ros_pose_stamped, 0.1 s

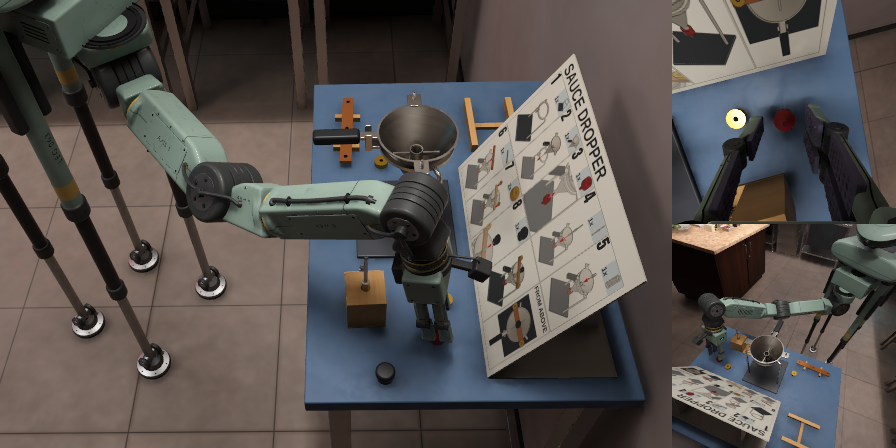R 927 -160 943, 21 5 -98, 25 -97 0, 43. Base. Camera 1066 -688 1859, -31 53 -79, 88 48 -3
pose: {position: {x: 0.9275, y: -0.1595, z: 0.9432}, orientation: {x: -0.986, y: -0.123, z: -0.110, w: 0.013}}
gripper: {position: 0.0428}
base: {forward: 0.0000, left: 0.0000, turn_left: 0.000}

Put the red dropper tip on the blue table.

pose: {position: {x: 0.9304, y: -0.1590, z: 0.9212}, orientation: {x: -0.986, y: -0.123, z: -0.109, w: 0.013}}
